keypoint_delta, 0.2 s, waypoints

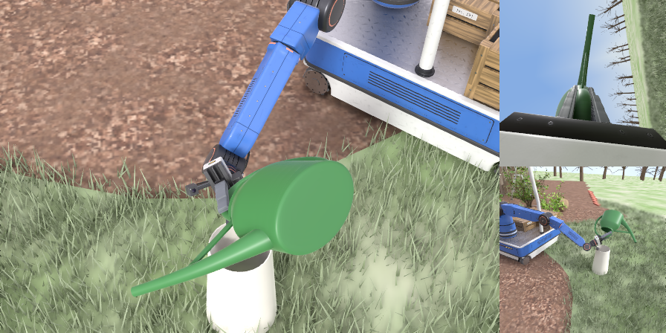R -48 1135 852, 7 -45 -89, 46 81 -38, 26. Camera 1618, 0 76 66, 100 0 0

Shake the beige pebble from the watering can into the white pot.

R504486507531544480505505504
